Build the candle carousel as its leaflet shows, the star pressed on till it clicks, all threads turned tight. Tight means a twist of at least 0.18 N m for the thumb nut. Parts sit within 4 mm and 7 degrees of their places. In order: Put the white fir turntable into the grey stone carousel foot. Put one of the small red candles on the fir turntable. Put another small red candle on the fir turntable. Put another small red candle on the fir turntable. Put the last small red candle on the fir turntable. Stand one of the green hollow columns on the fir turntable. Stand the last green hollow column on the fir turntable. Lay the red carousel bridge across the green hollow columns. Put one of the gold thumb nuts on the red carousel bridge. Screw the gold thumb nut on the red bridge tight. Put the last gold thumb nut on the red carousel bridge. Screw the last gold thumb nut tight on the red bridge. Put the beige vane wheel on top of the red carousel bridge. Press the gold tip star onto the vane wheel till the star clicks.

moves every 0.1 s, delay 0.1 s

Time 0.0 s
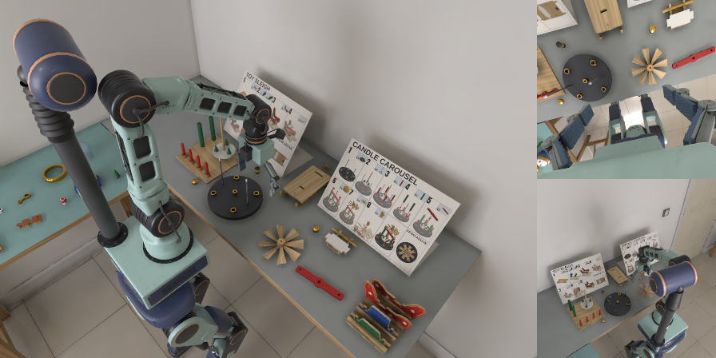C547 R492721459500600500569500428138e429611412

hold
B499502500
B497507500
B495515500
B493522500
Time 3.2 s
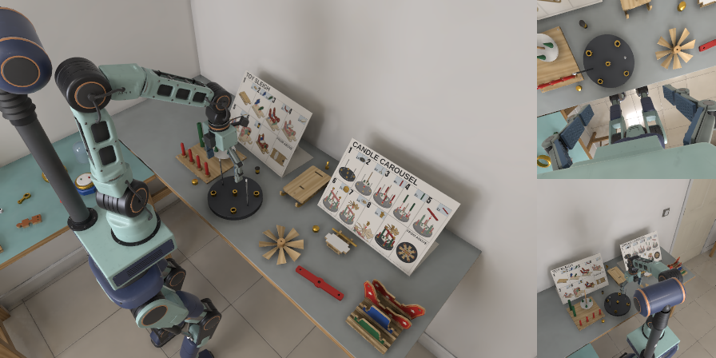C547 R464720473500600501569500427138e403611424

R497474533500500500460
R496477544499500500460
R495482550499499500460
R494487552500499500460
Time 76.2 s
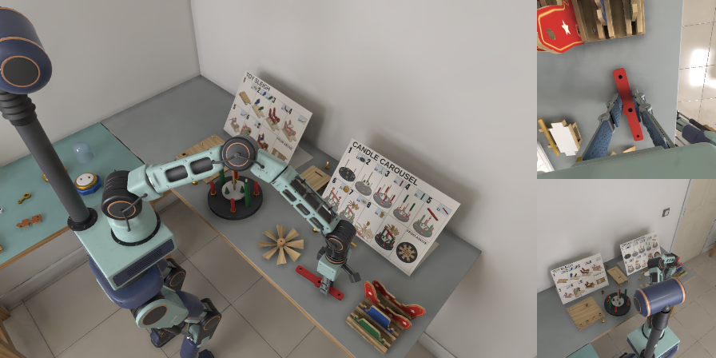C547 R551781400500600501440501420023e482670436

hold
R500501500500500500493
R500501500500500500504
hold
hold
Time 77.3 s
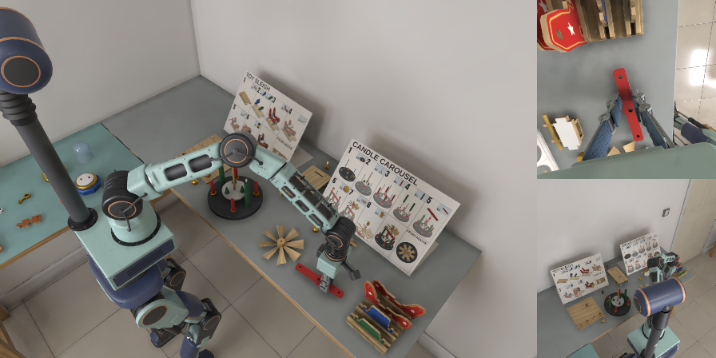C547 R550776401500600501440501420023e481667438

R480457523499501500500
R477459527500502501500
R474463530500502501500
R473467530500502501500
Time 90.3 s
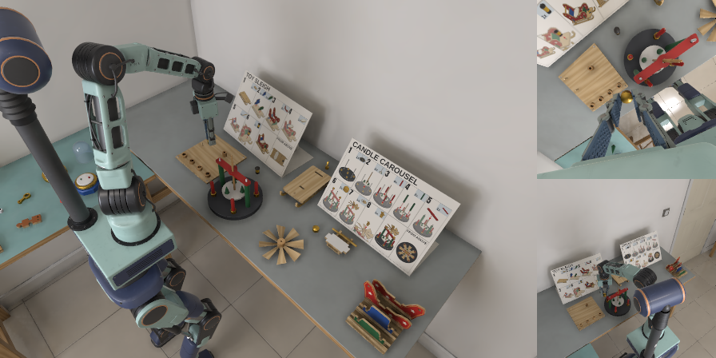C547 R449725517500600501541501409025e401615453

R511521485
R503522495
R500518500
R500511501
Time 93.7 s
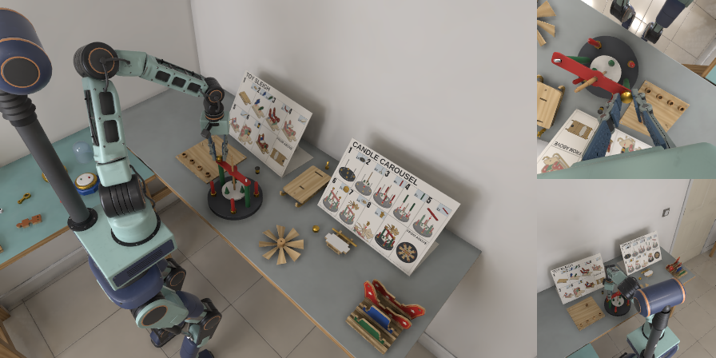C547 R454740510499600501401499511025e389625472

hold
R500501501500502499500
hold
hold
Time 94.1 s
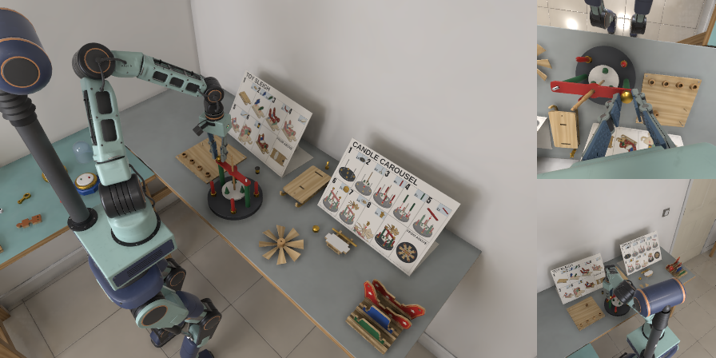C547 R454740510499600500408499539025e386628476

R500501501500500500511
hold
hold
hold
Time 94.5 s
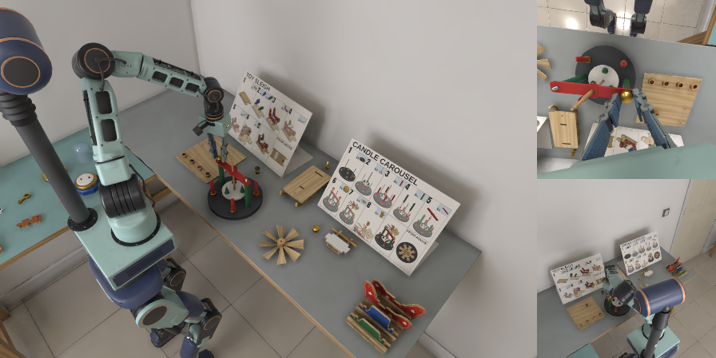C547 R454740510499600501408499539033e386628476

R500500500500497500500
R500500500500479500500
R500500500500459500500
R501500499500450500500
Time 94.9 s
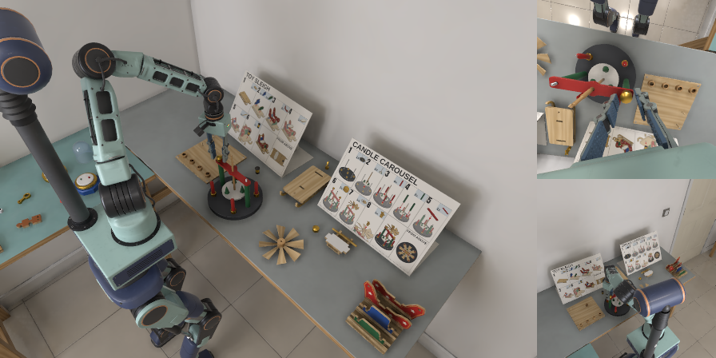C547 R454740510499600500404499526036e387627475

R500500500500448500500
R500500500500449500500
R500500500501449500500
R500500500500449501500
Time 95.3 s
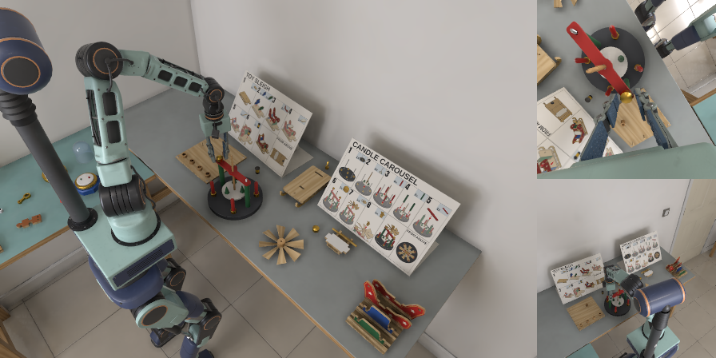C547 R454740510500600500412500452036e394622468

R500500500500448500500e511495492
R500500501500448500500
R499500500500448500500
R500500500501449501500
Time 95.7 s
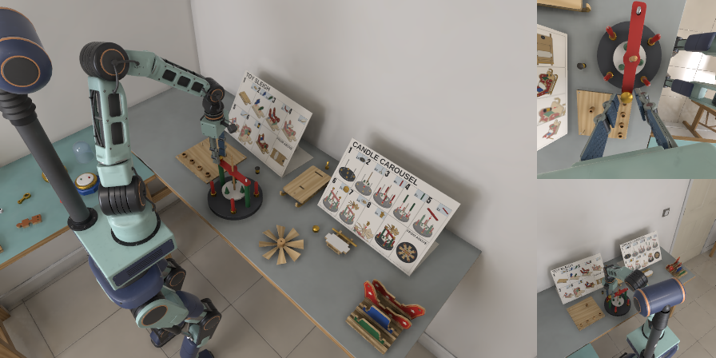C547 R454740510500600500472500404036e400620464

R500500500500449501500
R501500500500449500500
R500500500500448500500
R500500499500449500500e505499495
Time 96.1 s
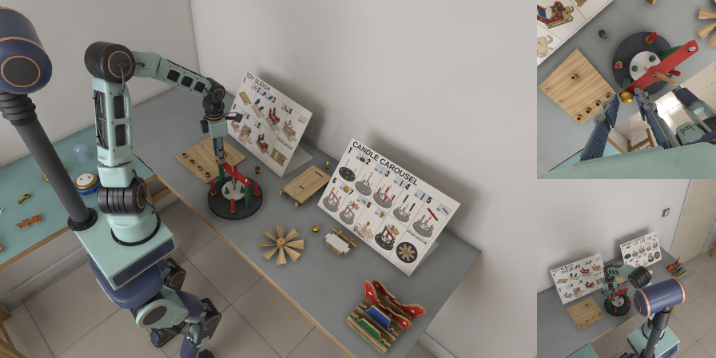C547 R454740510500600500547500412036e404618460

R500500500501448500500
R499500500500449500500
R500500500500449500500
R500500501500449500500
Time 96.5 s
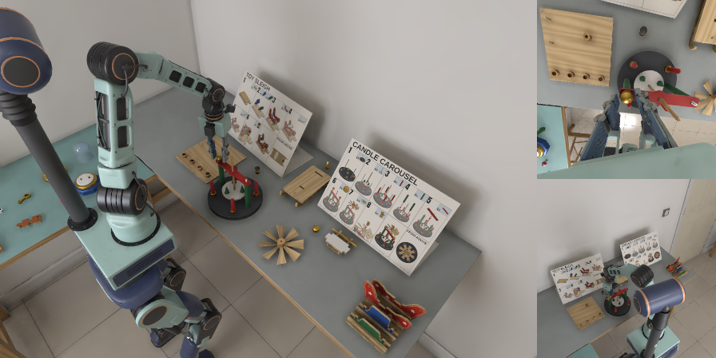C547 R454740510500600500596500471036e407618458

R500500500500449500500
R500500500500448500500
R500500500500449501500
R500500500500449501500e504500498
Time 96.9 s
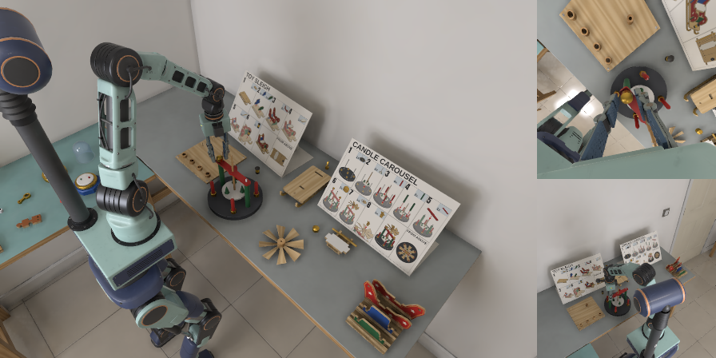C547 R454740510500600500589500546036e410617456

R501500500501448500500
R500500500501447500500
R500500500500451500484
R500500500500471500500
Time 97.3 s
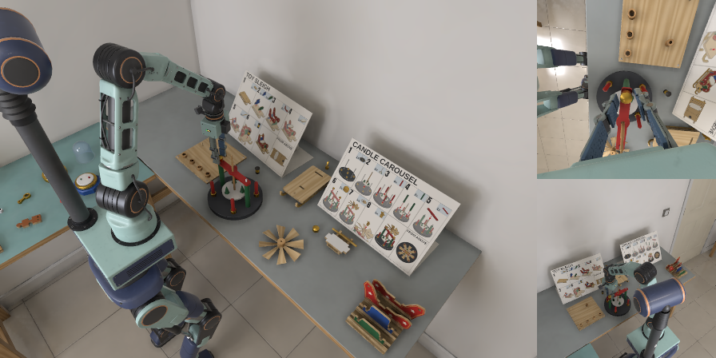C547 R454740510499600501531500595036e412617454

hold
hold
R500500501500505500500
R500500500500524500493
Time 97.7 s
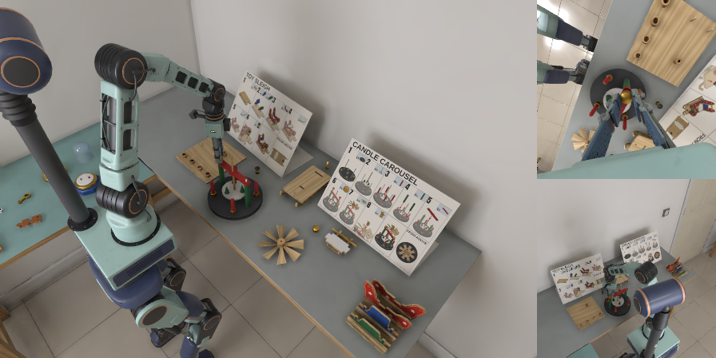C547 R454740510499600500505500600024e413617454

R500500500500545500504
R500500500500554500500
R500500500500554500500e492500507
R500500500499556500500
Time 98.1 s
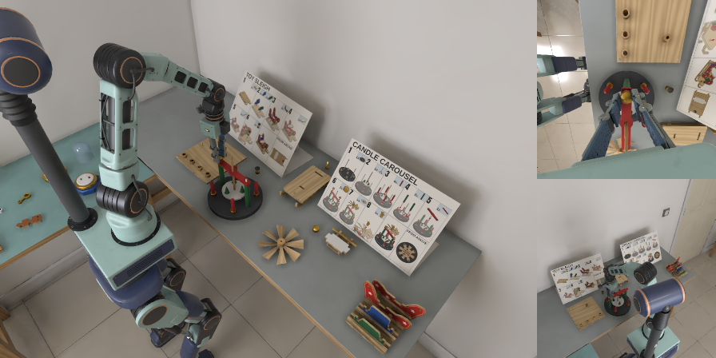C547 R454740510499600501557500582024e412617454

R500500500499556500500
R500500500500555500500
R500500500500556500500
R500500500499556500500
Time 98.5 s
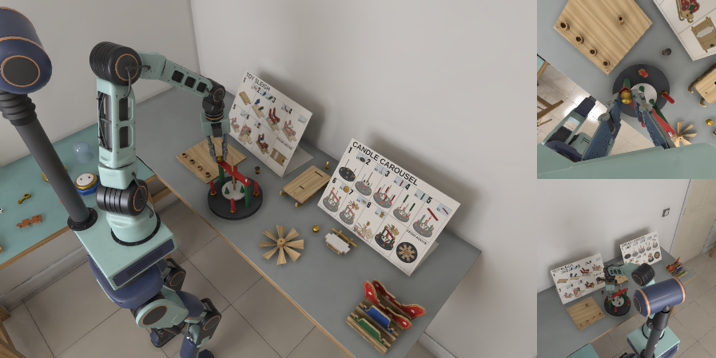C547 R454740510499600501599500513024e409617457

R500500500499556500500
R500500500500555500500
R500500500500555500500e490503507
R500500500500555500500
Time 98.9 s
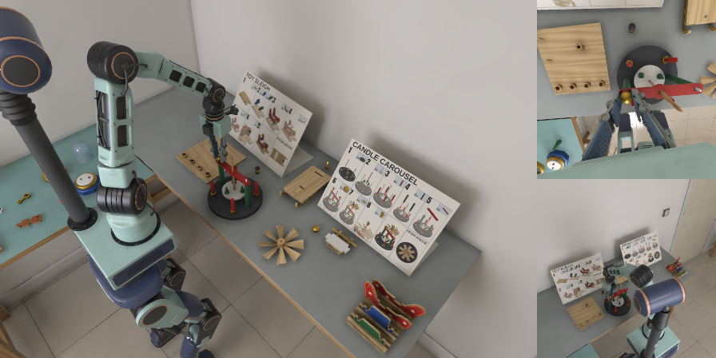C547 R454740510499600500576501435024e406618459

R500500500500555500500
R500500500500555500500
R500500500499555500500
R500500500499555500500e487505511
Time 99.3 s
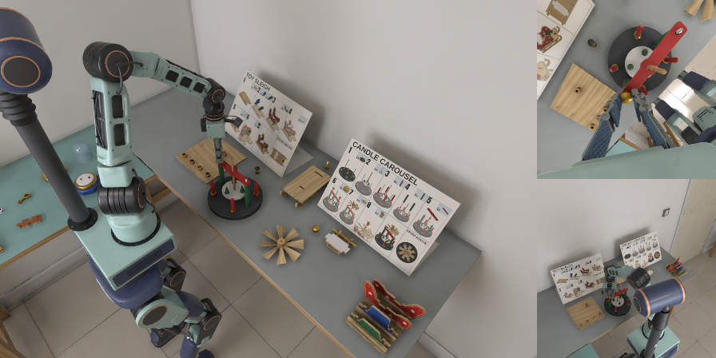C547 R454741510499600501502501400024e402619462

R500500501500554500500
R500500501499555499500
R500500501499556500500
R500500501500554500500
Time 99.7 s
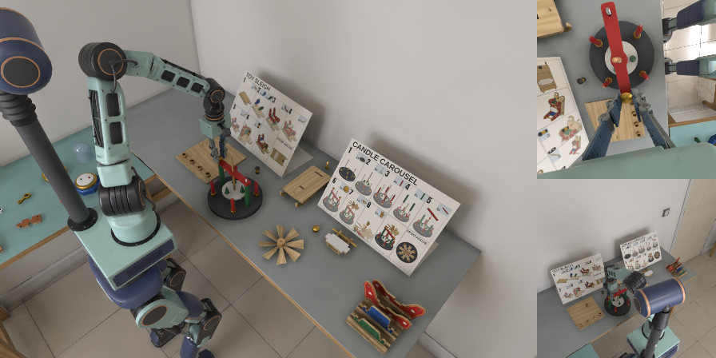C547 R454741510499600500427500432024e396621467

R500499501500556500500e482510516
R500499501500555500500
R500499501499555499500
R500499501499555499500
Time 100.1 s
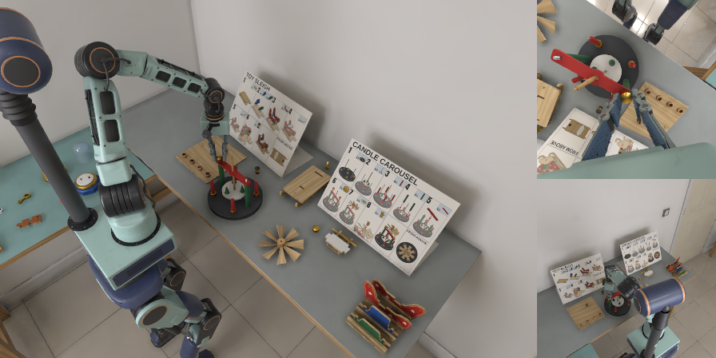C547 R454741510499600501400499508024e389625473

R500499501500552500500
R500499501500531500500
R500499501500511499500
hold
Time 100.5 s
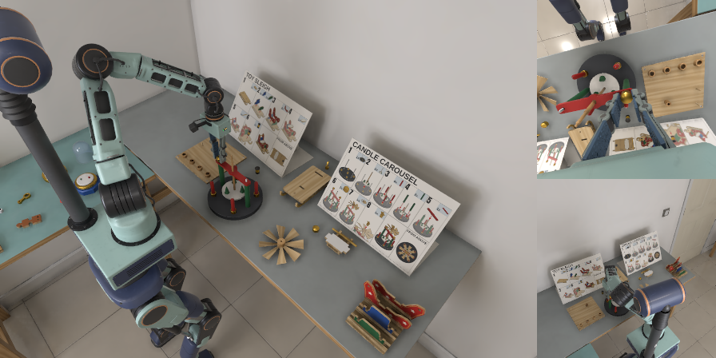C547 R454741510499600500428499569024e383631479

hold
R500499501500499500512
hold
hold
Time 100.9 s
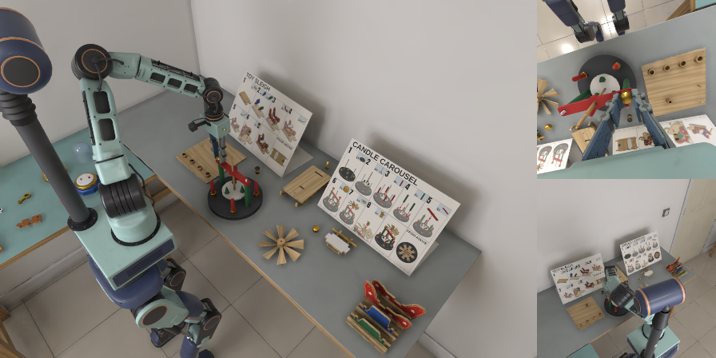C547 R454741510500600501430499571027e382631479

hold
R500501499500496500500
R500501499500477500500
R500500499500456500500
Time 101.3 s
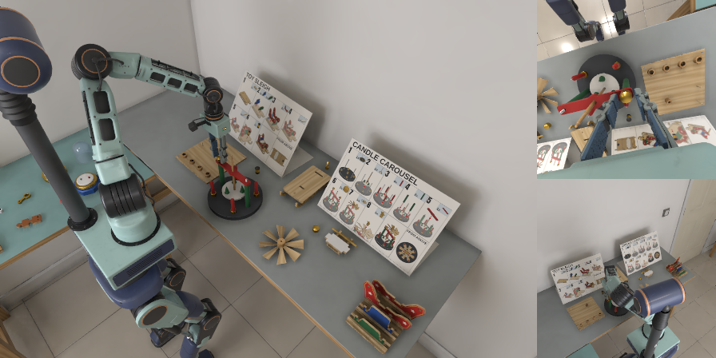C547 R454741510500600501428499569036e383631479

R501500500500446500500
R501500500500446500500
R500500500500445500500e516489486
R500500500500446500500
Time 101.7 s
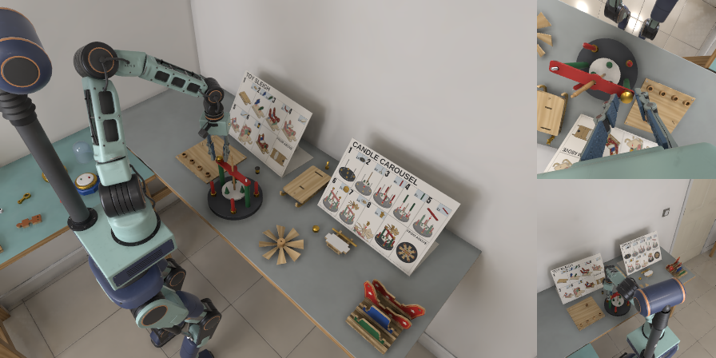C547 R455741510500600500400500502036e390625472

R500500500500446500500
R500499500500444500500
R500500500500445500500
R500500500500446501500
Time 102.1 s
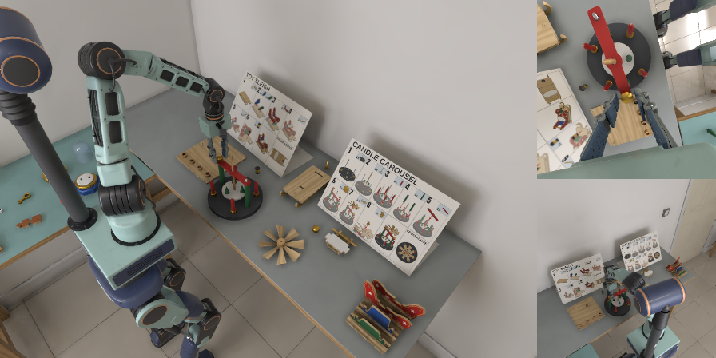C547 R455741510500600500431500428036e397621466

R500500500500446501500
R500500500501445500500e509497492
R499500500501446500500
R499500500500445500500
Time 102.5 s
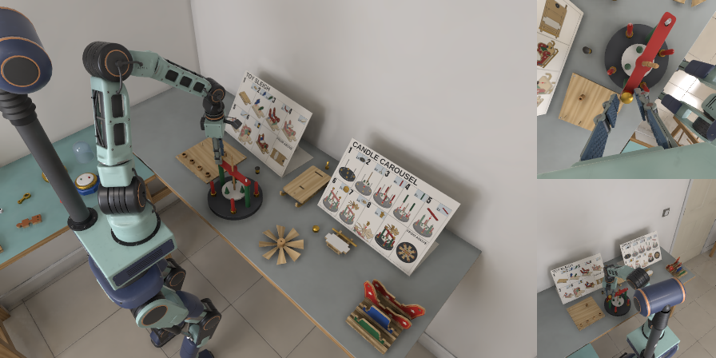C547 R455741510500600501506501400036e402619462

R501500500500445500500
R501500500500446500500
R500500500500446500500
R500500500500445500500
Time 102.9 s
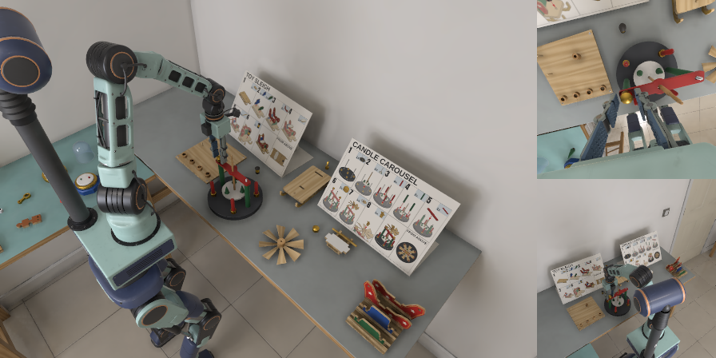C547 R454741510500600501578501437036e406618459

R500500500500445500500
R500500500500445500500e504500497
R500500500500445500500
R499500500500445501500
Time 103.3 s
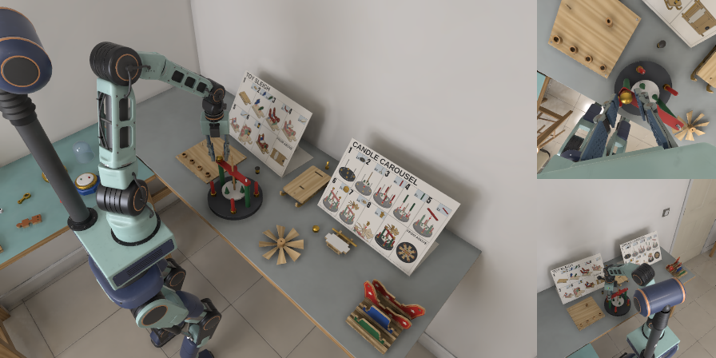C547 R455741510500600500599500515036e409617457

R500500500500445501500
R500500500500446500500
R500500500501445500500
R500500500501449500484
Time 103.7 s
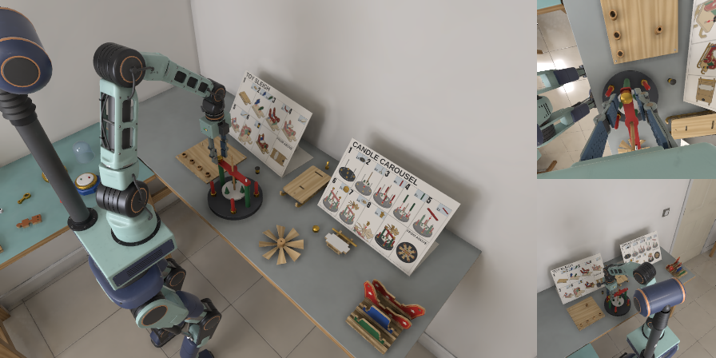C547 R454741510499600500556500583036e412617455

R500500500500469500500
R500500500500489500500
hold
R500500500500505500500
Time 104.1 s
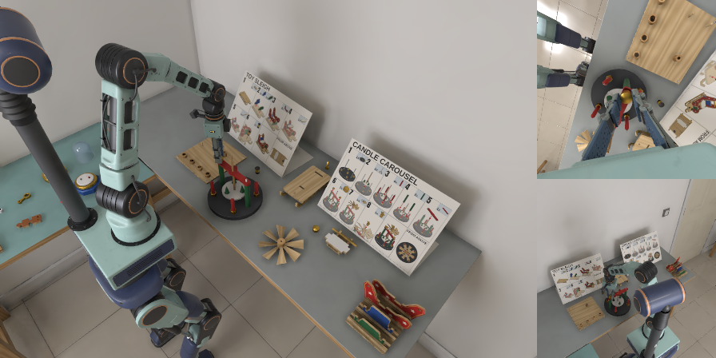C547 R454741510499600500510500599024e414617454

R500500501500525500500
R500500500500545500494
R500500500500554500500e492501506
R500500500500555500500
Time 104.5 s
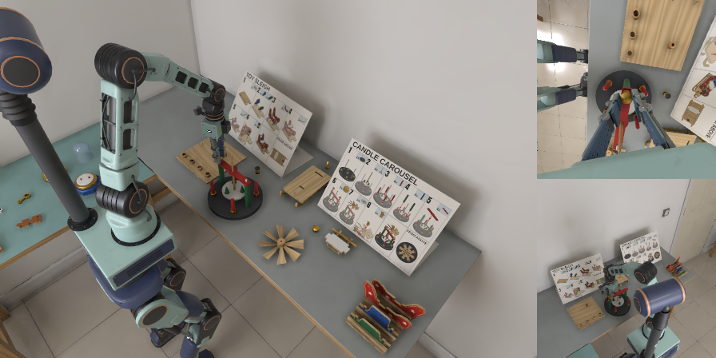C547 R454741510499600501544500590024e413617454

R500500501499554500500
R500500501499555500500
R500500500500555500500
R500500500500555500500
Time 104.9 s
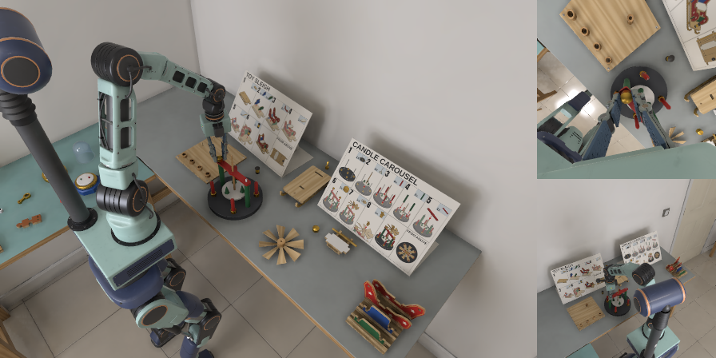C547 R454741510499600500596501527024e410617457

R500500500500556500500
R500500500500556500500e491502507
R500500500499554500500
R500500501499555500500
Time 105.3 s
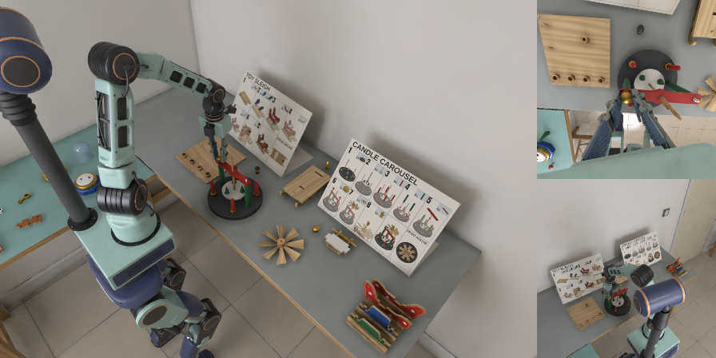C547 R454741510499600501585501447024e407618459

R500500500500555500500
R500500500500555499500
R500500500499555500500
R500500500500554500500e488504510
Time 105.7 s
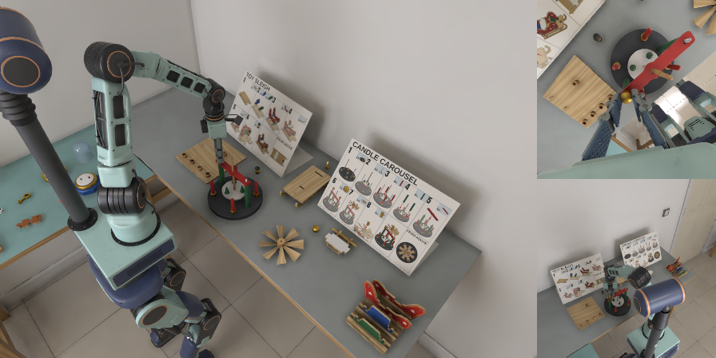C547 R454741510499600501517501401024e403619461

R500500500500555500500
R500500501499556500500
R500500501499556500500
R500499500499555500500
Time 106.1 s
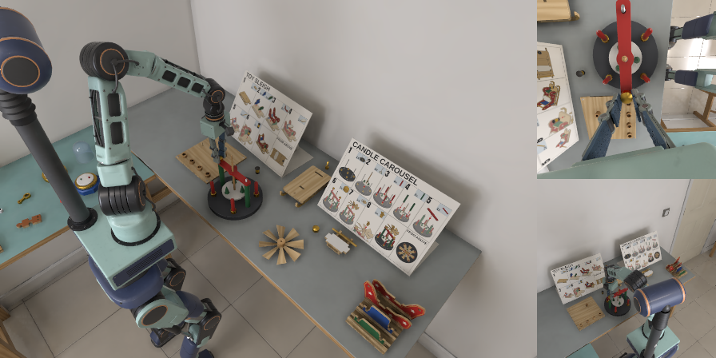C547 R454741510499600501439500421024e398621466

R500499500499556499500e482509514
R500499500499556499500
R500499500500556500500
R500499500500555500500
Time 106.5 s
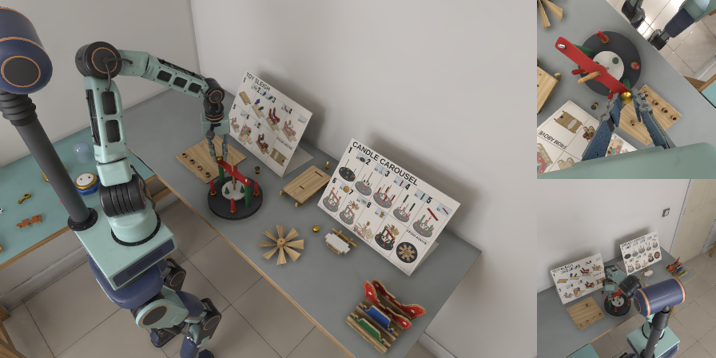C547 R454741510499600500400499493024e391624471

R500499501500556500500
R500499501499551500500e480517520
R500499501499532500500
R500499501499511499500
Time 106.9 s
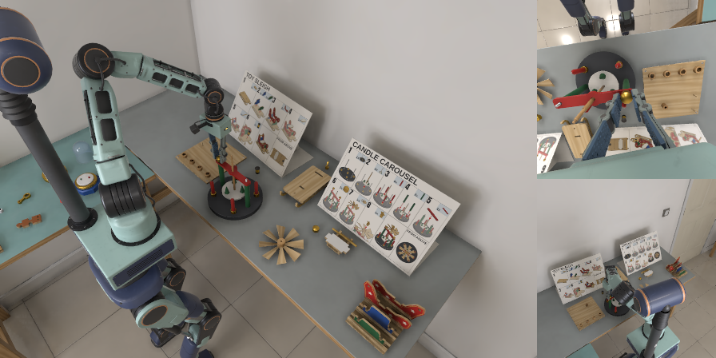C547 R454741510499600501426499567024e384630479

hold
hold
R500499501500499500512
hold
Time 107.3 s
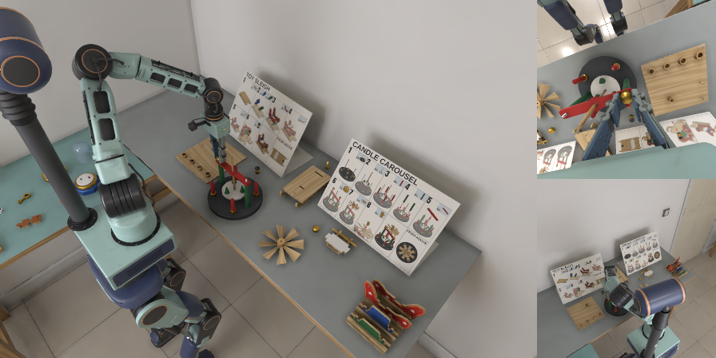C547 R454741510499600500433500574024e382632480

hold
hold
R500500499500496500500
R500501499500478500500
